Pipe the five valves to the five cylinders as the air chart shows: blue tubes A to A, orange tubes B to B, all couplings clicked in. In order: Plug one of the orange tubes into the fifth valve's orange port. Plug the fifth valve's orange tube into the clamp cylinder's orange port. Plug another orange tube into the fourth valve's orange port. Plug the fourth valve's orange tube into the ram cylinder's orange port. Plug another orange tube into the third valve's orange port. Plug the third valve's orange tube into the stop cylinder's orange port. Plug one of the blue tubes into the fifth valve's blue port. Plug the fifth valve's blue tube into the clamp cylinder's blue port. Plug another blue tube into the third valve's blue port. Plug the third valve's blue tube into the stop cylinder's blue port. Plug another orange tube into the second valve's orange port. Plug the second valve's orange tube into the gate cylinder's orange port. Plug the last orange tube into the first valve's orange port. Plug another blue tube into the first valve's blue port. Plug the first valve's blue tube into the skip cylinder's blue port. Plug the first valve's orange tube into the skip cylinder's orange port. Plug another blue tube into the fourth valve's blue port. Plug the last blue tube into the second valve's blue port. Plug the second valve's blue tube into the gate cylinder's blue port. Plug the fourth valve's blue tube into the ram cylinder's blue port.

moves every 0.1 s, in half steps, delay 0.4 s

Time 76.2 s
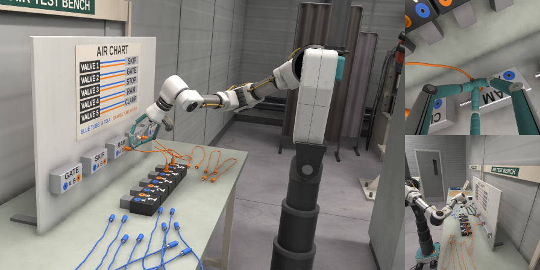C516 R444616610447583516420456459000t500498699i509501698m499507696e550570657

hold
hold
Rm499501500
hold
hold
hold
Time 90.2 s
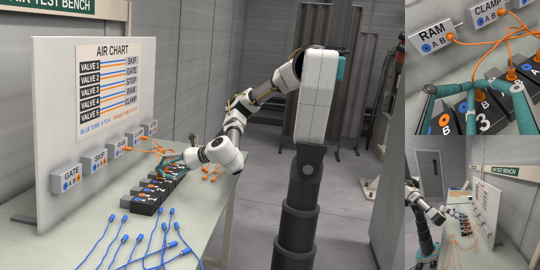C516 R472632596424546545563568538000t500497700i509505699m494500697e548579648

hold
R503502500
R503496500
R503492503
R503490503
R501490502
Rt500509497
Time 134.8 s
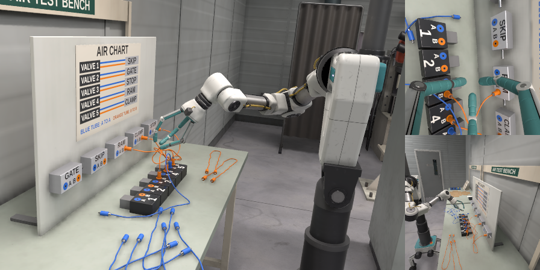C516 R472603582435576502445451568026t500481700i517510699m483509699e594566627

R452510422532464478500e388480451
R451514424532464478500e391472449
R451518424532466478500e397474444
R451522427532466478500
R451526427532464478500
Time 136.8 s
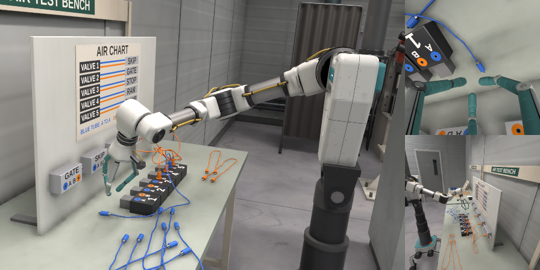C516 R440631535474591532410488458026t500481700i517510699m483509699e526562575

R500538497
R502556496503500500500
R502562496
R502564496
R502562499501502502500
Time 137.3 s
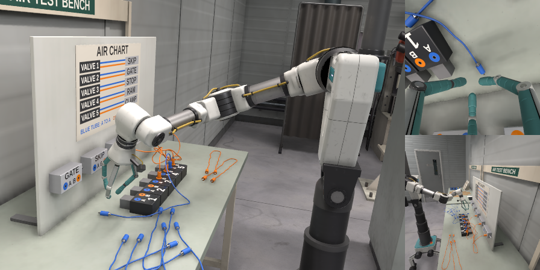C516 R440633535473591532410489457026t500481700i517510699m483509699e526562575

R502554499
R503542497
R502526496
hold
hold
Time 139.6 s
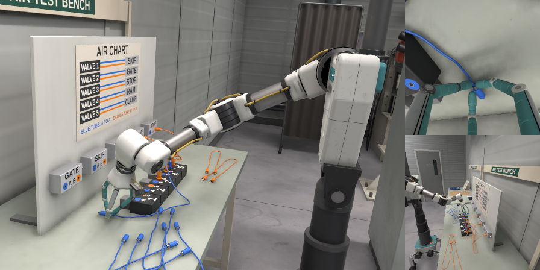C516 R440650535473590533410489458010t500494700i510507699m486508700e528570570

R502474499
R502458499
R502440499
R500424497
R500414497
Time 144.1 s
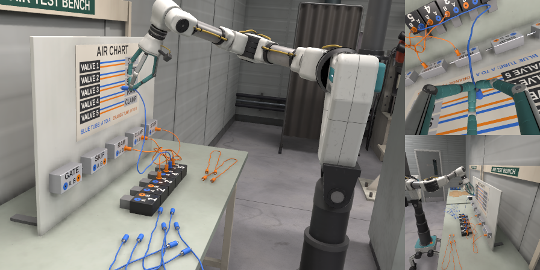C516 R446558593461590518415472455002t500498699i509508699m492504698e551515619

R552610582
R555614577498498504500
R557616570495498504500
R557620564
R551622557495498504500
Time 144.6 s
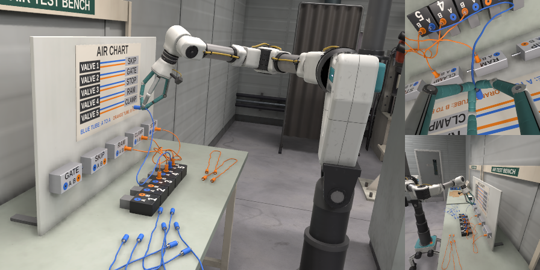C516 R454579612459590515416469455002t500498699i509508699m492504698e568525630

R538622551e550524510
R514610544495498504500
R490592538
R471568527
R462544517
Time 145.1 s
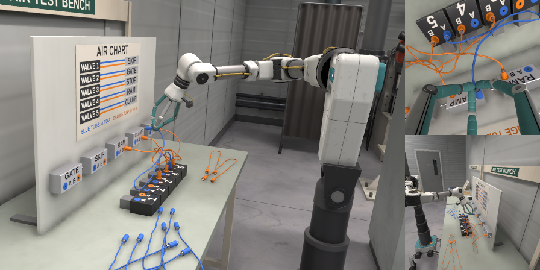C516 R464603626457589513417466455002t500498699i509508699m492504698e584533635

R469522510
hold
R494500500501500502500
hold
hold
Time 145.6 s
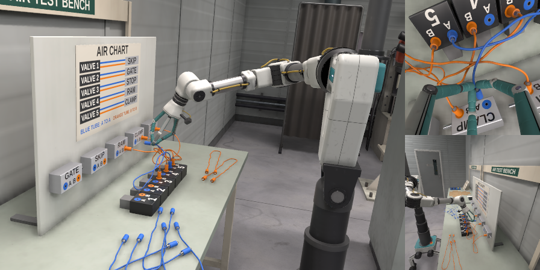C516 R461619632456589510418464455002t500498699i509508699m492504698e584537634

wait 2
R496492495500498500500
R488488495
R480486496501496502500
R478490495501496502500
R480494498
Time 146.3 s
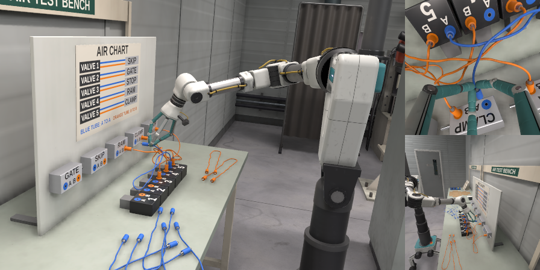C516 R459620633455589511418464455002t500498699i509508699m492504698e582538633

R483494499
R484496500
R484496500
hold
hold
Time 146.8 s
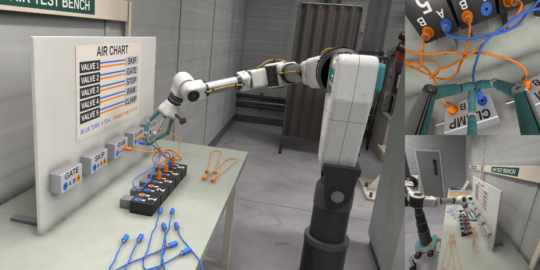C516 R456618632455589510419464453002t500498699i509508699m492504698e580538633

hold
hold
R490494498
R484494500
R477492501
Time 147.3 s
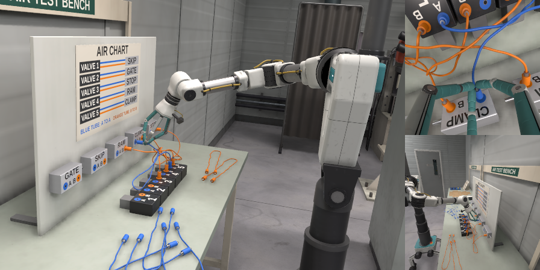C516 R453618633455589510419464453002t500498699i509507699m492503698e577539632

R477492501m505499498
R479492500
hold
hold
hold
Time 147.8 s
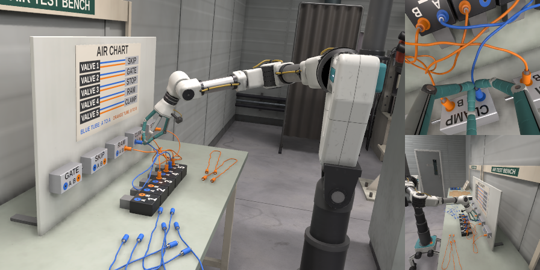C516 R452618634455589510419464453001t500497699i510505699m493501697e576539631

hold
hold
hold
R499496496
R505498496
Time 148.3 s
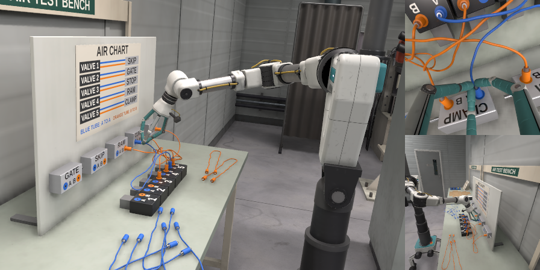C516 R451618634455589510419464453002t500496699i511504699m494501697e574539631

R509498495
R510498497
R509498495
hold
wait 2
Rt500506498m505498499
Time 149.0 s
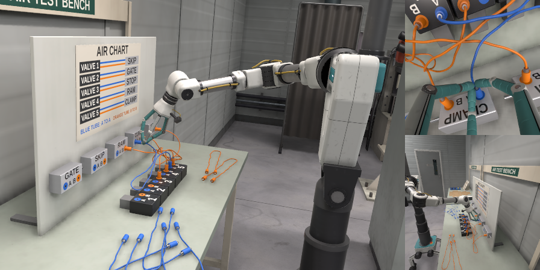C516 R451618634455589510419464453002t500497699i510505699m493503697e575539631

Rt500501499i496497499m502500500
Rt500490500i502500500m496503501
Rt500483501i507503501m491506502
Rt500483501i508503501
Rm492506502
Rt500498500i502501500
Rm499501500
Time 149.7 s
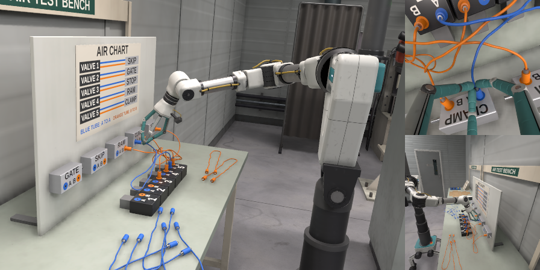C516 R452618633454588510420464453007t500493699i510507699m491504698e576539631

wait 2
R503494497m501499500
R509482495
R515466490
R526444481
R534430466
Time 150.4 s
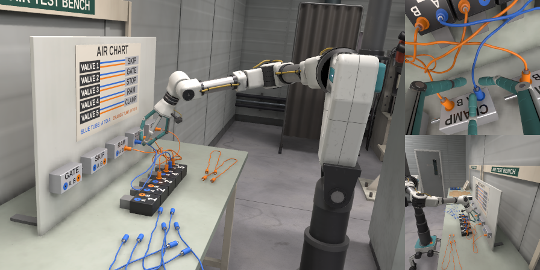C516 R452618633454588510420464453026t500481700i517509700m483510700e576539631

R543424442499502498500e533470514
R551428415500504497500e525474510
R553442389500506494500e516478507
R550456371502506493500
R548474362501508492500
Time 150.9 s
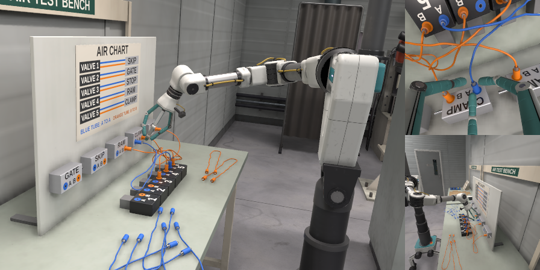C516 R456610631454588510420464453026t500481700i517509700m484509700e580537633

R546486356501508492500
R546496356501508492500
R546502353502508490500
R544506355502510490500e442514478
R544510355502510490500e430514470
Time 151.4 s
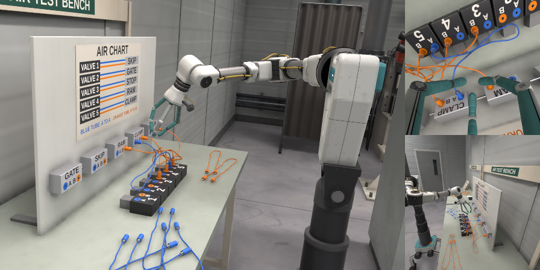C516 R466601609458590512417467456026t500481700i517509700m483509700e582533634

R544514355502510493500e425514464
R546520356502508493500
R546524356502508493500
R544528357501508492500
R544530357502510490500
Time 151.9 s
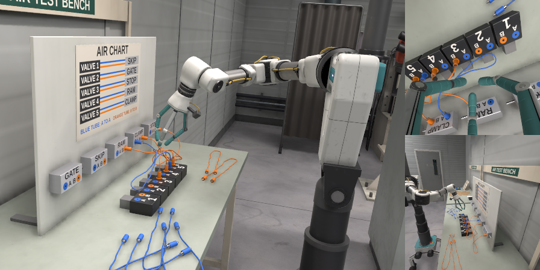C516 R475602581464592516412472461026t500481700i517510700m483509700e571536630

R542534359502510490500
R544538360502510490500e412538418
R542544361502508493500
R542554367502508493500e424540407
R540562371502508493500e426526408
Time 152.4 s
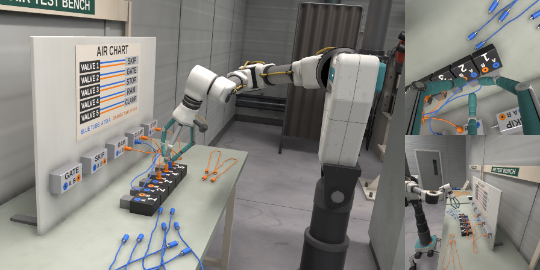C516 R483608554470593519409477466026t500481700i517510700m483509700e554541619

R534572389502508493500e439524413
R527578409502510493500e455532423
R521580438502508493500e476538444
R513574460500506494500
R509550479499504496500
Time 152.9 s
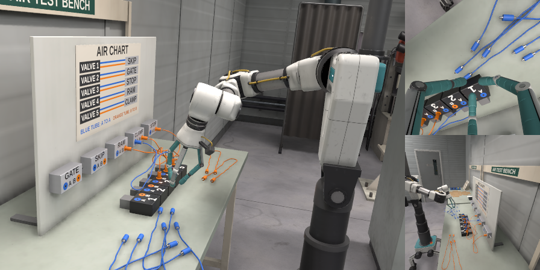C516 R492618528476594522406483471026t500481700i517510700m483509700e537549601

R505528490
hold
hold
hold
hold
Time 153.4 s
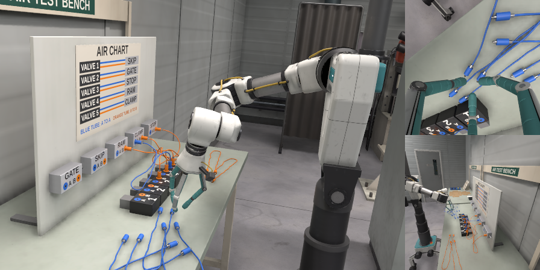C516 R495632518481595524404487476026t500481700i517510700m484509700e530556589

R502516499
R500536500
R500552500
R499558498501498502500
R500560497
R502560499
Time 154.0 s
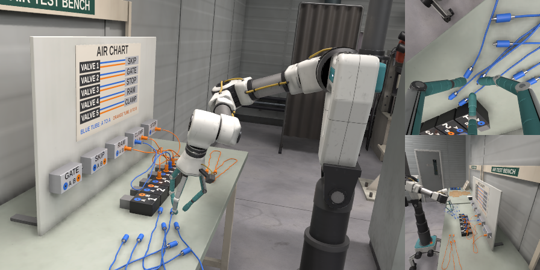C516 R495634518481595524404487476026t500481700i517510700m484509700e531557589

R502552499
R502542499e506514498
R502526499
hold
hold
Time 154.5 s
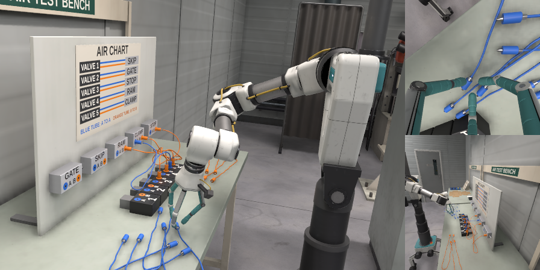C516 R495646518481595524404487476026t500481700i517510700m484509700e533562587

hold
hold
R502500496t500506500i495497500m505497500
R502502496
Rt500506500m505497500
R502502499t500506500i496497500m505497500
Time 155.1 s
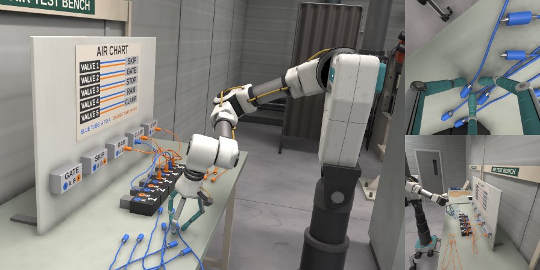C516 R495650518481595524404487475026t500481700i517510700m484509700e533564587

R502502499t500501500i496498500m501500500
Ri496498500
Ri495497500m500499499
Ri495497500
Ri495497500
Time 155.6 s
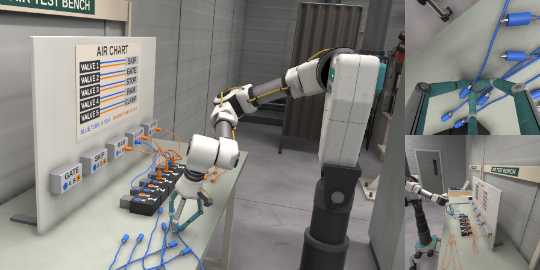C516 R495650518481595524404487475013t500488700i511506700m488508700e533564587

Ri495496500
Ri494496499
Ri494496499
R502496499t500505499i494496497m506496498
R502490499t500512496i486491493m515491494
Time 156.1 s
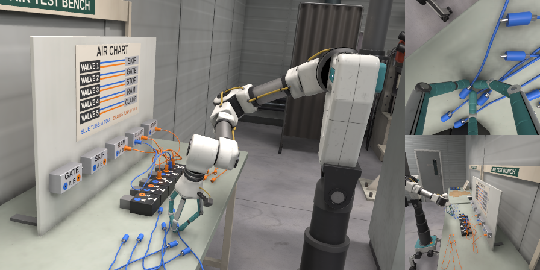C516 R495651518481595524404487475010t500488700i506504700m488508700e533564587

R502480499t500519493i478486488m523486490
R502468499t500514495i483489491m514491494
R502450499t500511496i486491493m509494496
R500434497t500507498i491494496m504497499
R500420497
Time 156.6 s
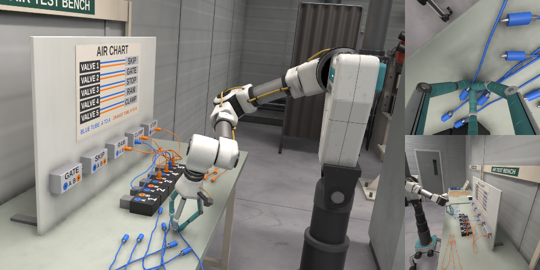C516 R495650518481595524404487475002t500490699i502502700m493505698e533564587

R502418496e487458509
R502436496m505496498
hold
hold
hold
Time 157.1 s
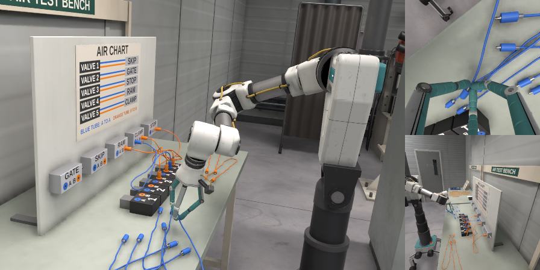C516 R495639518481595524404487475002t500490699i502502700m493505698e532561588

hold
R502498499
R502494499
R501480504495506504500
R499462511489512509500
R497450521482522516500
R495446531477528519500
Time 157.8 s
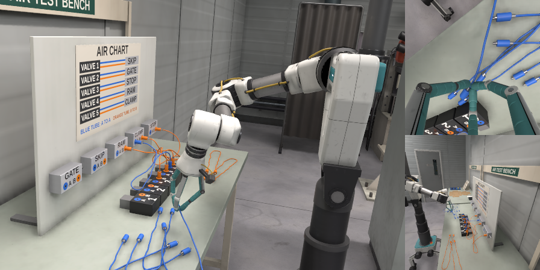C516 R495633518481595524404487475002t500490699i502502700m493505698e531556589

R494452539474534522500
R489456546473536523500
R489464552471536525500
R487468553472536526500
R489472554472536526500
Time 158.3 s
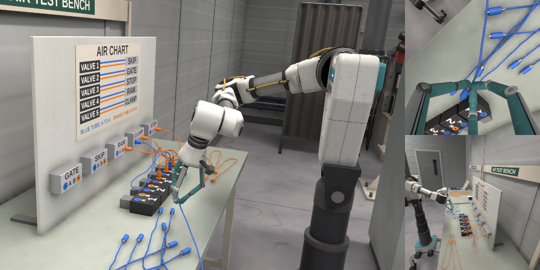C516 R494627521477595519403479485002t500490699i502502700m493505698e534555595

R487474556472536526500
R488478557471534525500e591502567
R487480559471534525500e591496564
R487482559471534525500
R486484557471536525500
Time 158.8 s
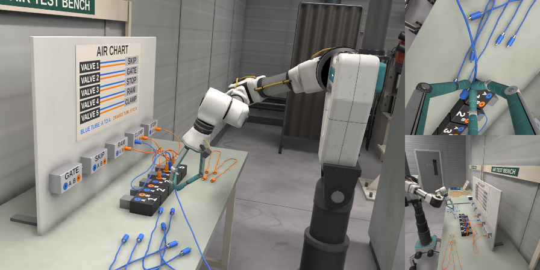C516 R491620530464593508408463514002t500490699i502502700m493505698e548556610

R486486557473536523500
R487486556474536525500
R486486557472534526500
R487488559472534526500
R487490559471534525500
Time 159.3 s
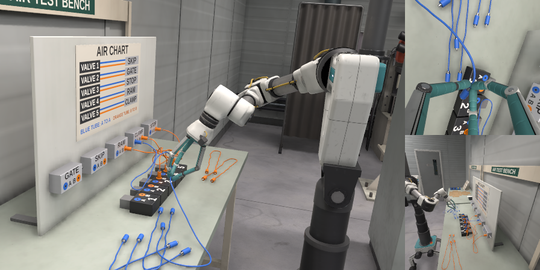C516 R487616541450587500422455543002t500490699i502502700m494505698e565556621

R486492557471536525500
R486494557472536526500
R486496554472536526500
R486496557472536526500
R484496555471534525500e557494512
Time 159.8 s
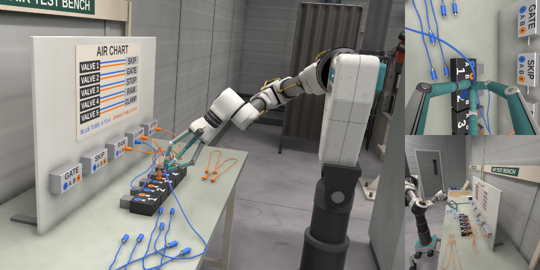C516 R483613553437577498442455568002t500490699i502502700m494505698e581557628

R484498555471534525500e552496508
R484500555472534526500e546500505
R486504554472536526500
R486506554472536526500
R484510553471536525500e544538486
